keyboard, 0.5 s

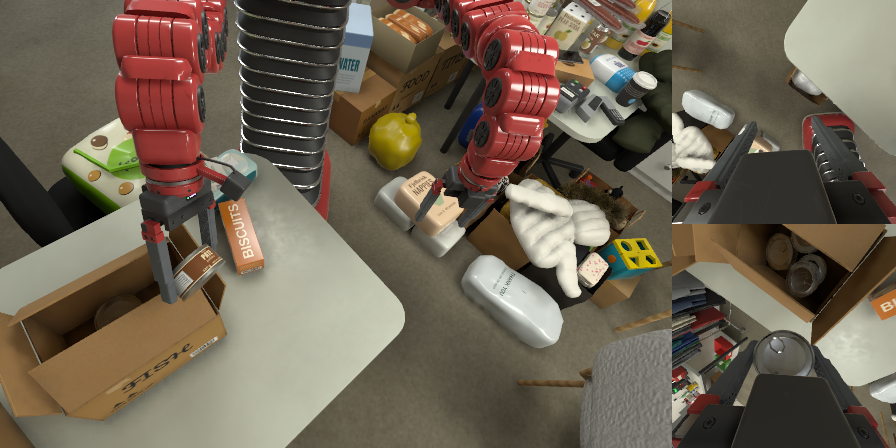R -124 499 199, 7 87 -48, 42 41 81, 75. L 310 584 386, 0 100 0, -100 0 5, 80. Camera 1531, 14 85 51, 99 -16 0

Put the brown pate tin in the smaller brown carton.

R> a68 f18 w10 i6 e15 l12 x10
